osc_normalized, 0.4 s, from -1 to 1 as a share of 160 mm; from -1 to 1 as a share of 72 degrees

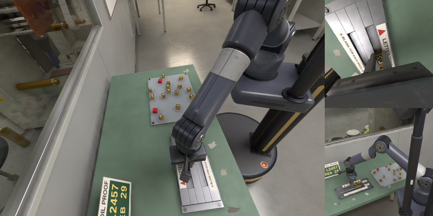R 311 521 26, 0 0 -100, 92 40 0, 20. Base. Camera 280 733 594, 27 -60 -75, -95 -30 -10

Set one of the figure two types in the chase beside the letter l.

[-0.001, 0.003, 0.004, 0.000, 0.000, 0.000, 0.36, 0.000, 0.000, 0.000]
